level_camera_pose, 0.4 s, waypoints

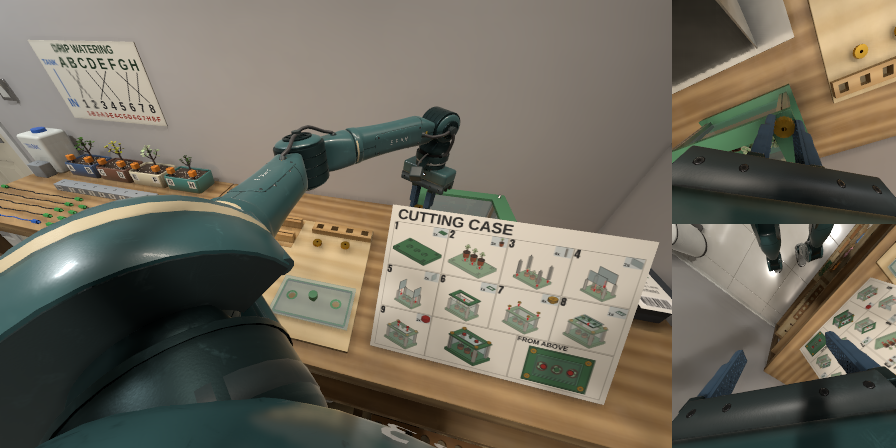R 315 158 -4, 0 100 0, -61 0 80, 110. L 214 375 538, 0 100 0, -65 0 76, 26. Base. Head 53 38. Camera 541, 0 62 78, 100 0 0
R579539249500600500439500580110 L554594385500600500435500576026 B500500500 E500500

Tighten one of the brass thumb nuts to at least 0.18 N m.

L554594385500600500437500577042
